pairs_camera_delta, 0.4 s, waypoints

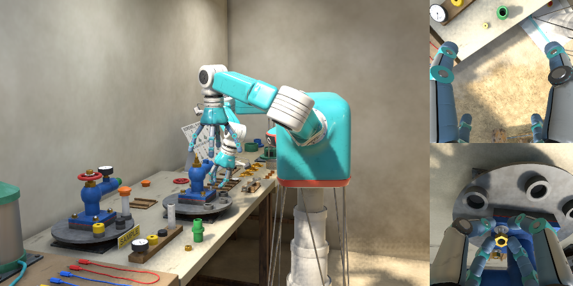R 11 155 1813, -30 92 25, -81 -11 -57, 25, tips 0 -19 123, 20 0 123, 0 20 123, -19 0 123. L 0 18 1391, 2 98 19, 15 -19 97, 126, tips 0 73 123, 73 0 123, 0 -73 123, -73 0 123. Base. Camera 605, -2 -98 -19

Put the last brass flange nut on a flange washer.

R: position x=-8 y=+5 z=+3 grip=-2 thumb thumb_x=+0 thumb_y=+0 thumb_z=+0 middle middle_x=+0 middle_y=-2 middle_z=-1 ring ring_x=+2 ring_y=+0 ring_z=-1 | L: position x=+0 y=+0 z=+0 | base forward=+0 left=+0 turn_left=+0.0
